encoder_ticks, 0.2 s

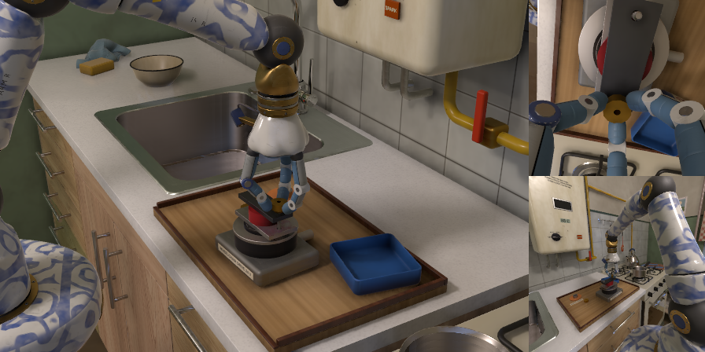R joints 8 20 8 95 -3 65 -1, 518 -14 140, 0 0 -100, 100 3 0, 20, tips 0 -18 146, 16 9 146, -15 9 146. Torso joints 543. Base. Camera 308 -961 660, 17 88 -44, 98 -20 -2
2142,2279,2143,3129,2011,2787,2039,20,0,-18,146,16,9,146,-15,9,146,543,0,0,2048

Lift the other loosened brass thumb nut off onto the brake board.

2146,2277,2146,3128,2009,2790,2016,5,0,-5,140,0,0,136,2,0,137,543,0,0,2048
